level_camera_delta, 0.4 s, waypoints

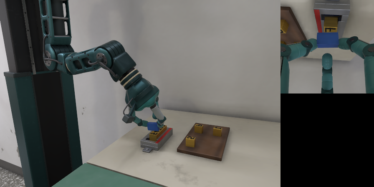R 35 224 609, 33 83 45, -57 -21 79, 27, tips 0 -26 152, 24 14 152, -10 6 146. Camera 1129, -1 22 98, 100 4 0

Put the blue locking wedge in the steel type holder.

R489518491495498491485t500512496i485491494m500500500
